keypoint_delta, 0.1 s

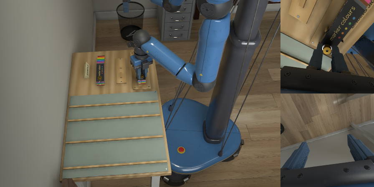R -88 1028 1543, 0 100 0, -6 0 -100, 94. L -3 1061 1010, 0 100 0, 90 0 43, 25. Base. Camera 1121, -1 77 64, 100 1 0

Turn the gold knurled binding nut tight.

R500500500 L500499500484500502516501498 B500500500
